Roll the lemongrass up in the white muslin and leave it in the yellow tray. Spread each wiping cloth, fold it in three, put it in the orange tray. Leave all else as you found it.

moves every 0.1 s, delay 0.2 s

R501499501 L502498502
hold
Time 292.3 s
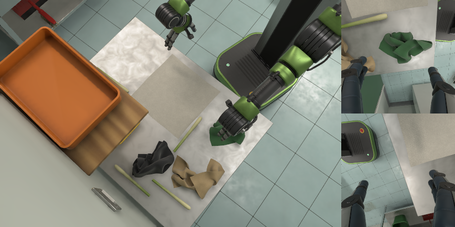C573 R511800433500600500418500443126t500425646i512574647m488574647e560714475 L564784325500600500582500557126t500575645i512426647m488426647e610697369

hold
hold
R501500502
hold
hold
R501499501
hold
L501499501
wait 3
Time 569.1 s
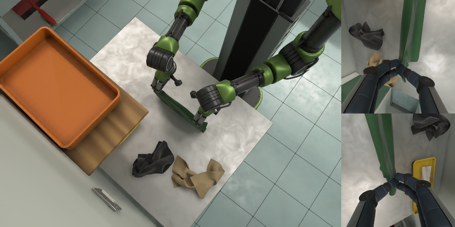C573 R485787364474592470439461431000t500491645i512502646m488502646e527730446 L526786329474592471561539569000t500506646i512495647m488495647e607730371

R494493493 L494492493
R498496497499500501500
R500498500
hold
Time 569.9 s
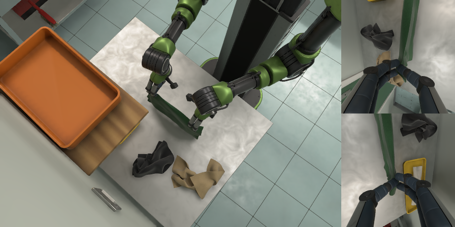C573 R482783360472591468440458432000t500491645i512502646m488502646e525730443 L523783325472591469560542568000t500506646i512495647m488495647e604730370

hold
hold
hold
hold
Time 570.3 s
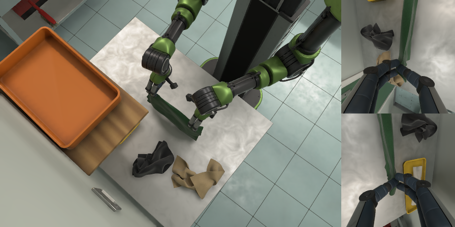C573 R482783360472591468440458432000t500491645i512502646m488502646e525730443 L523783325472591469560542568000t500506646i512495647m488495647e604730370

hold
hold
hold
hold
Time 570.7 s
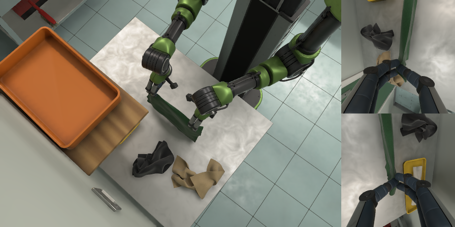C573 R482783360472591468440458432000t500491645i512502646m488502646e525730443 L523783325472591469560542568000t500506646i512495647m488495647e604730370

hold
hold
hold
hold
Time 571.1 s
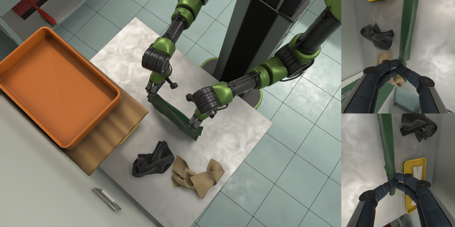C573 R482783360472591468440458432000t500491645i512502646m488502646e525730443 L523783325472591469560542568000t500506646i512495647m488495647e604730370

hold
hold
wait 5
R503504504 L503504503
R506509507499500501500 L506509507499500501500
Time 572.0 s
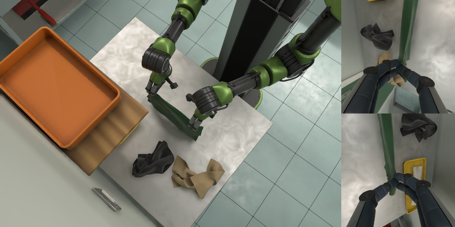C573 R482783360472591468440458432000t500491645i512502646m488502646e525730443 L523783325472591469560542568000t500506646i512495647m488495647e604730370

R511516512 L511516512
R514520517498500502500 L515520516498500502500
R517523519497500503500 L517523519497500503500
R518524520496500503500 L517524520496500503500
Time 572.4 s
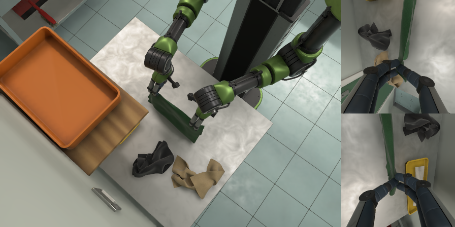C573 R484788363471590467441457432000t500491645i512502646m488502646e528730448 L525788328471590468560543568000t500506646i512495647m488495647e609730372

R518524520496500503500 L517524520496500504500
R517523521496500503500 L517524520496500504500
R517523521496500503500 L518523520496500504500
R517523520496500504500 L518523520496500503500
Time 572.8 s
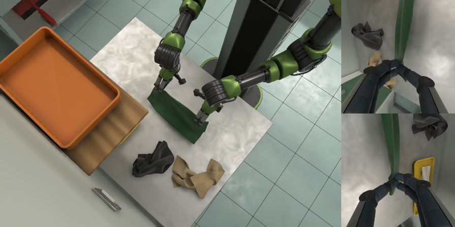C573 R490796370468587464442451434000t500491645i512502646m488502646e532729458 L531796335468587463558549566000t500506646i512495647m488495647e618729376

R517522520495500504500 L517522519496500504500
R516521519495500504500 L516521519496500504500
R515520518495500504500 L516520518495500504500
R515520518495500504500 L516520518495500504500
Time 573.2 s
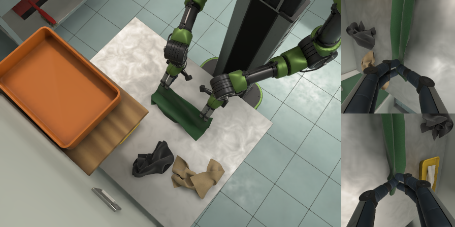C573 R496804377464584459445445437000t500491645i512502646m488502646e534727467 L537804341464584459555554563000t500506646i512495647m488495647e627728378

R515520517495500504500 L515520517495500505500
R514519517495500504500 L514518516496500505500
R513517515496499503500 L513517515496501504500
R512515514496499503500 L512515513497501503500
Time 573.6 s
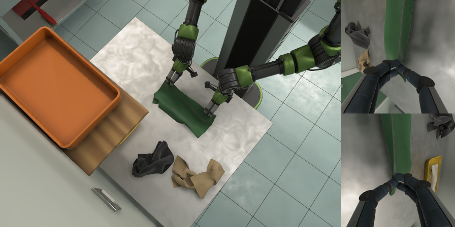C573 R501811382460579455447439441000t500491645i512502646m488502646e534725475 L542811347460579454552561560000t500506646i512495647m488495647e634726377

R511514513496500503500 L512515513497500503500
R511514513496500503500 L511514512497500503500
R510512512497500502500 L510512512497500503500
R508510510 L509510510
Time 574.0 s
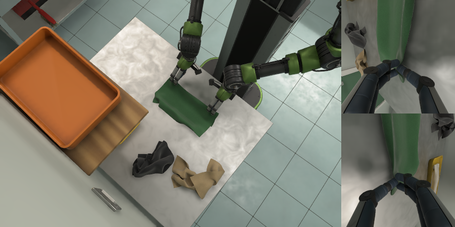C573 R505816387457576451450435443000t500491645i512502646m488502646e531723480 L546816351457576451550565557000t500506646i512495647m488495647e638725374

R506507507 L507507507
R505505505 L505505505
hold
hold
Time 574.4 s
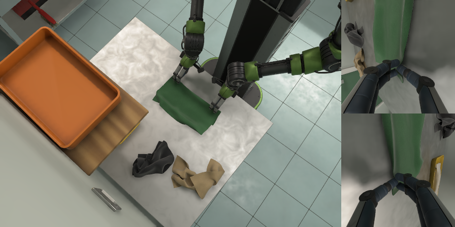C573 R507819389456574450451433444000t500491645i512502646m488502646e529722482 L548819354456574450549567556000t500506646i512495647m488495647e640725372

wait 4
L500500500
hold
hold
R500499501t500521488i500484491m500486492 L500499500t500478487i500517492m500516492
R501498501t500504496i500502498m500502498 L501498500t500496495i500500497m500500497
R501497501t500484500i500520500m500521500 L501497501t500518499i500487499m500487499
R501497501t500481501i500525500m500527501 L501497501t500524500i500481500m500476500
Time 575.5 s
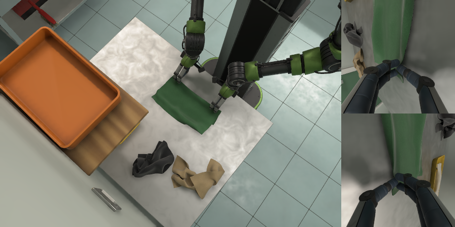C573 R508819390456575450451433444000t500491645i512502646m488503646e529722482 L548819354456574450549567556000t500506646i512495647m488495647e640725372

R501497501t500477502i500526501m500525502 L501497501t500526501i500475501m500475501
R501497501t500487501i500515501m500514501 L501497501t500514501i500483501m500485501
R501497501t500494500m500505500 L501497501t500505500i500491500
R501497501i500502500 L501498501i500498500
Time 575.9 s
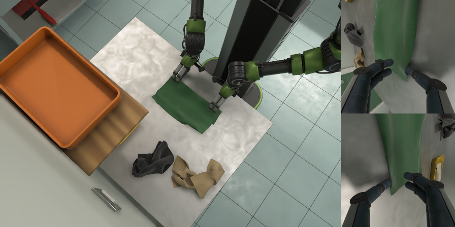C573 R508818390456575450451433444039t500471645i512527646m488528647e529722483 L548818355456574450549567556039t500530645i512474646m488472646e641724372

R501497501 L501498501
L501497501
R501497501 L501497501
R501497501 L501496502
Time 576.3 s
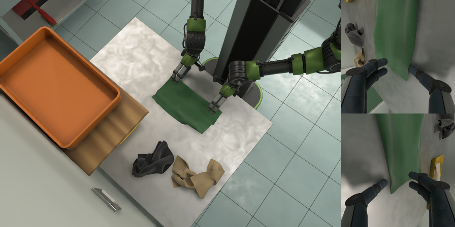C573 R508817391456575450451433444046t500468645i512531647m488530647e529721484 L549817355456574450549567556045t500532645i512469646m488470646e641724372

R504494504 L504494505
R506491507 L506491507
R507487508502500499500 L506488507502500498500
R505486506504500497500 L505486505504500496500
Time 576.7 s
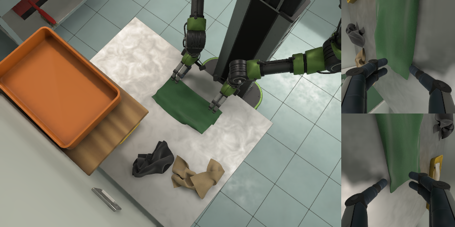C573 R509816391456575450451433444046t500468645i512531647m488530647e528721485 L550816356456574450549567556045t500532645i512470646m488470646e643723370

R501485501508500493500 L501485501508500493500
R497485497512500490500 L497485497512500489500
R493485491515500487500 L492485492515500487500
R490485487515500487500 L490485489515500487500
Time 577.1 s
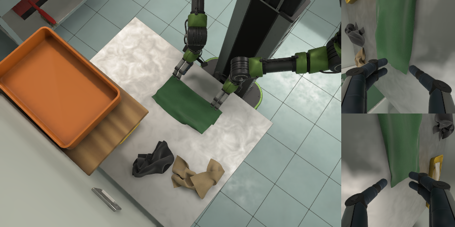C573 R510811393460580455448440440046t500468645i512531647m488530647e530721485 L551811357460580454553561560045t500532645i512470646m488470646e643723373

R489488487513500489500 L489488488513500489500
R491491490510500492500 L491491489510500492500
R495495494506500495500 L495495493
hold
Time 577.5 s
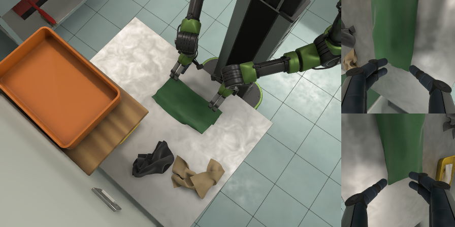C573 R507807390473591468440458432046t500468645i512531647m488530647e535725474 L548807354472591469560541568045t500532645i512470646m488470646e633726378

R500499500
hold
hold
hold
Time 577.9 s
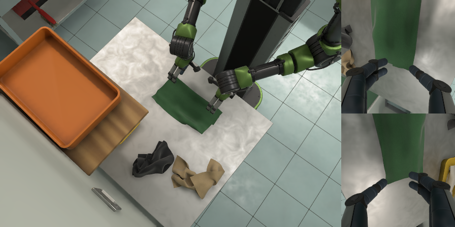C573 R507806389476593472439463430046t500468645i512531647m488530647e535726472 L547806353475593472561537570045t500532645i512470646m488470646e631727378

R497502496501500499500t500502500i500498500m500498500 L496502497501500498500t500498500i500501500m500501500
R493504492503500497500t500506499i500495499m500495499 L493504493503500497500t500493499i500505499m500505499
R488507486506500495500t500502500i500498500m500498500 L487508487506500495500t500498500i500502500m500502500
R484510481508500494500 L484510482508500493500t500493498i500506499m500506499
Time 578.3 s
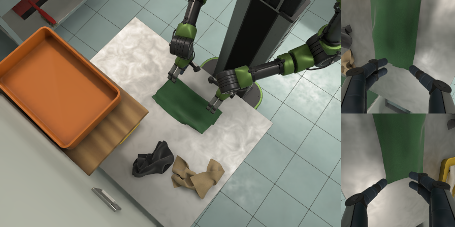C573 R506806388476593472439463430044t500469645i512530647m488530647e534726469 L547806353476593473562537570044t500531645i512470646m488470646e629727378

R481512478509500493500m500502500 L481512480509500492500t500502501i500499501m500499501
R481513477510500492500i500501500m500501500 L481513479510500491500
R482514479511500490500t500499500 L482515481512500490500t500504501
R484515481512500489500 L485515483513500489500
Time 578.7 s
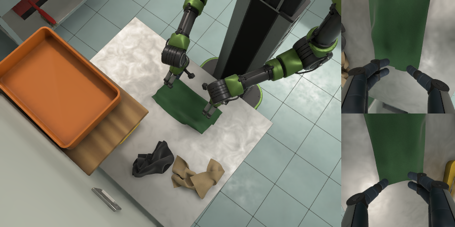C573 R501810382483597481436475427041t500471645i512528647m488529646e530729454 L541810347483597482564525573037t500527645i512473646m488473646e614730374

R488515487512501490500 L490515489511500490500i500499500
R493513492510500492500 L495513494508499493500
R498512497507500495500 L499512498505499495500
R500511500504500497500 L501511500503500497500
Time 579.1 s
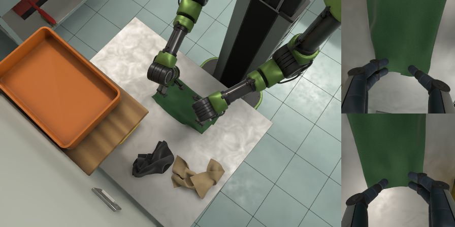C573 R495816376496600494434493425042t500470645i512529647m488529646e522729437 L536816342496600495566506575041t500530645i512471647m488472647e599729367

R501512501502500498500 L501511501502500498500
R501511501502500498500 L500511501502500498500
R500509500 L500509500
R500507499 L500507500501500499500
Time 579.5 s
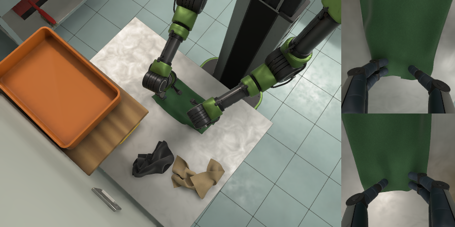C573 R495820376500600500434500425042t500470645i512529647m488529646e520729432 L536820342500600500566501575042t500530645i512471647m488472647e594728365

R500504500
hold
hold
R502501502t500504500i500496500m500497500 L502501502t500496500i500504500m500504500
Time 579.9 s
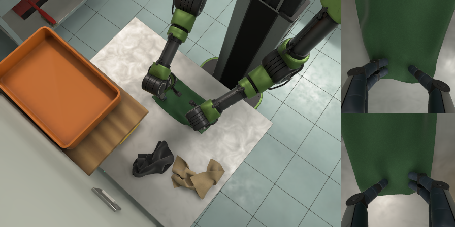C573 R495822375501600501434501425042t500470645i512529646m488528646e519728430 L536822341501600501566499575041t500530645i512472647m488472647e593728364

R502501503t500505500m500496500 L503501503t500495500i500505500m500505500
R503500504i500496500 L504501504i500505500m500505500
R503500504t500504500i500496500m500496500 L504501504t500495500i500505500m500505500
R504500504t500504500i500496500m500496500 L504501504t500496500i500505500m500505500
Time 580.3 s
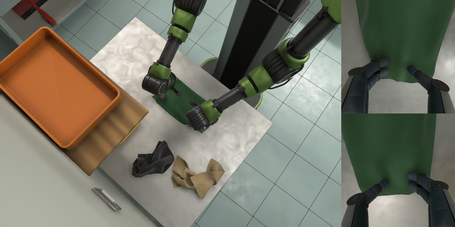C573 R495822376501600501434501425036t500473645i512526646m488526646e519728431 L536822342501600501566499575034t500527645i512475647m488475647e593728364

R504501504t500504500i500496500 L504501504t500496500i500505500m500505500
R503500504t500504500i500496500m500496500 L504501504t500496500i500505500m500505500
R503500504t500504501i500496501m500496501 L504501504t500496500i500505500m500504500
R503500504t500504501i500496501 L503501504t500496500i500505500m500504500
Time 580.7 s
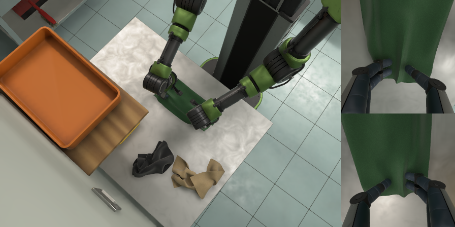C573 R496822377501600501434501425027t500478645i512522646m488522646e520729432 L537822343501600501566499575024t500522645i512480646m488481646e594728365

R503501504t500504500i500496500m500496500 L503501504t500496500i500505500m500504500
R503501504t500505500i500494500m500495500 L504501504t500496500i500505500m500504500
R503501504t500505500i500495500m500495500 L504501504t500496500i500505500m500504500
R503501504t500505500i500495500m500495500 L504501504t500496500i500505500m500504500
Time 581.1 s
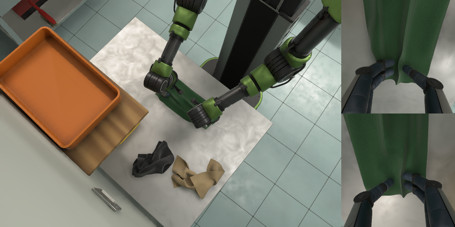C573 R497822378501600501434501425017t500483645i512517647m488518647e520729434 L538822344501600501566499575014t500517645i512485647m488486646e595728365

R503501504t500505500i500494500m500495500 L504501504i500505500m500504500
R504501504t500505500i500494500m500495500 L504501503t500497501i500505500m500504500
R504501504t500506500i500494500m500494500 L504501503t500497501i500505500m500505500
Rt500506500i500493500m500494500 L503501503t500496500i500506499m500505500
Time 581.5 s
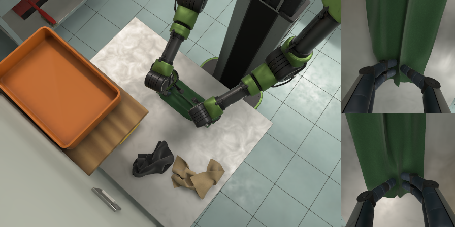C573 R498822379501600501434501425008t500488646i512512647m488513647e521729435 L539822345501600501566499575006t500513645i512490647m488490646e597729366

Rt500506499i500493499m500494499 Lt500495500i500502499m500505500
Rt500502499i500492499m500493499 Lt500499500m500506500
Ri500497499m500493499 Lm500507499
Rm500493499 Lt500498499i500503499m500503499
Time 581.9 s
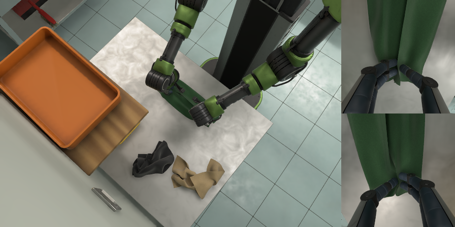C573 R499822379501600501434501425001t500491647i512509648m488510648e521729435 L540822345501600501566499575003t500511646i512490648m488492648e597729366

Rm500492499 Lt500488495i500510496m500509495
Rt500508497i500493497m500494497 Lt500479489i500517492m500515491
Rt500517491i500485493m500488493 Lt500473485i500522489m500521488
Rt500526485i500478489m500481489 Lt500475486
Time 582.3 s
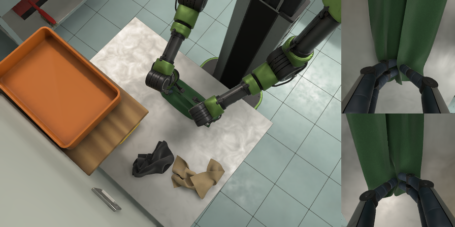C573 R499822379501600501434501425000t500490647i512508648m488506648e521729435 L540822345501600501566499575001t500511646i512490647m488494647e597729366

Rt500526485i500478489m500480489 Lm500520489
hold
hold
R501499502 L502499502
R502496503499500501500 L503496503499500501500
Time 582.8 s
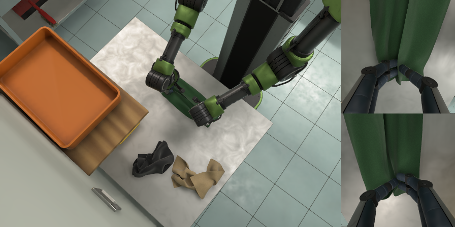C573 R499822379501600501434501425000t500493645i512505647m488506647e521729435 L540822345501600501566499575000t500509645i512493646m488494647e597729366

R503492504497500502500 L504492504498500502500
R504488504496500503500 L505489504496500503500i500518491m500521489
R504486506496500504500 L505487505496500504500
R504486505496500504500 L505487505496500504500
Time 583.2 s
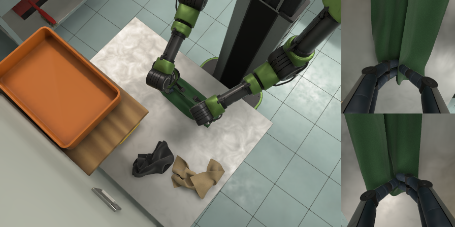C573 R499821380500600499434499425000t500493645i512504646m488506647e523729439 L540821346499600500566501575000t500509645i512494646m488494647e601729368

R503491504 L503490504
hold
L501498500
hold
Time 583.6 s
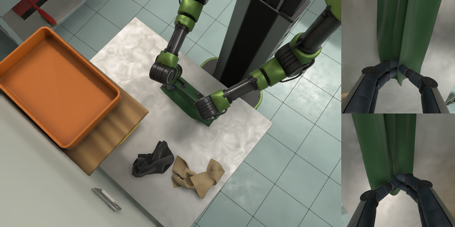C573 R500817382496600495434493425000t500493645i512504646m488506647e526730444 L541817347495600495566506575000t500509645i512494646m488494647e606730371

hold
R501499501
hold
hold
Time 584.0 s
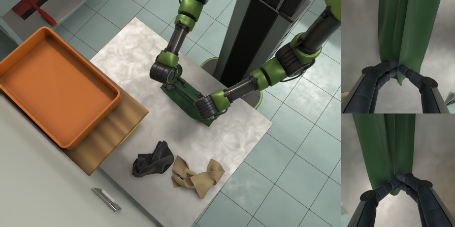C573 R500817381496600495434493425000t500493645i512504646m488505647e526730444 L541816347496600495566506575000t500509645i512494646m488494647e606730371

L502500502
hold
hold
hold
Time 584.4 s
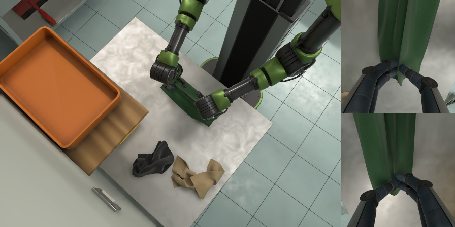C573 R500817381496600495434493425000t500493645i512504646m488505647e526730444 L542816347496600495566506575000t500509645i512494646m488494647e606730371

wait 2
R502497503499500501500 L502496502499500501500
R504493505 L504493505498500501500
R507489508498500502500 L508489508497500502500
R509485511497500502500 L510486511497500502500
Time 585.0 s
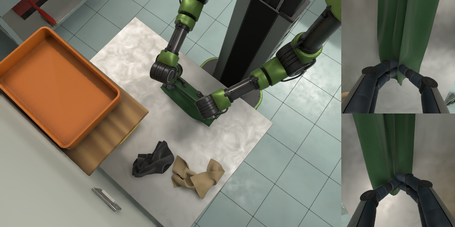C573 R500816382495600494434493425000t500493645i512504646m488505647e526730446 L542816348495600495566507575000t500509645i512494646m488494647e608730372

R511484513496500503500 L511484512497500503500
R511483513496500503500 L511483512497500503500
R510484512497500503500 L510483511497500503500
R509485511498500502500 L509485511
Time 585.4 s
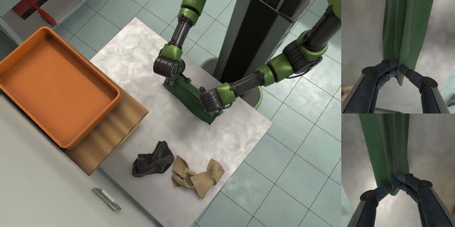C573 R503811385492599491434488425000t500493645i512504646m488505647e530729454 L545811351492599491565512575000t500509645i512494646m488494647e615729375

R508486510498500502500 L509486510498500502500
R508486509 L508486509498500502500
R507489508499500501500 L507489508
R505492506499500501500 L505492506499500501500
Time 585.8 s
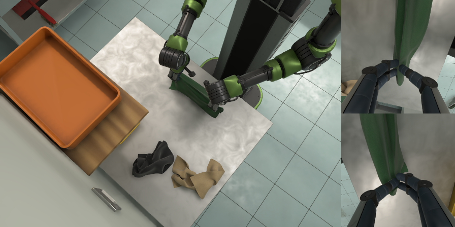C573 R506806389490599488435484426000t500493645i512504646m488505647e532728461 L548806355490599489565515574000t500509645i512494646m488494647e622729377

R503495504 L504495504
hold
R501499501
hold
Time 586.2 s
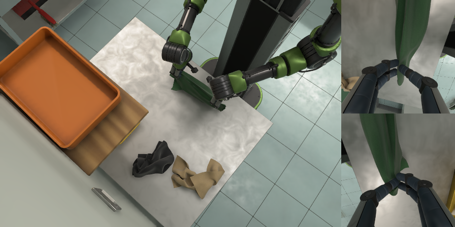C573 R508803390489599487435483426000t500493645i512504646m488505647e533728463 L550803356489599487565517574000t500509645i512494646m488494647e625728377

hold
hold
hold
hold
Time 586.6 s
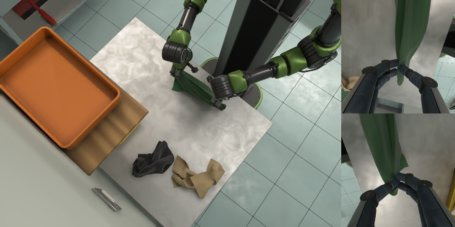C573 R508803390489599487435483426000t500493645i512504646m488505647e533728463 L550803356489599487565517574000t500509645i512494646m488494647e625728377

R500499500 L500498500
R500497500 L500497500t500482490i500512494m500515492
R500496500 L500496500t500498497i500498498m500499497
R501495501 L501496500t500512500i500486500m500486499
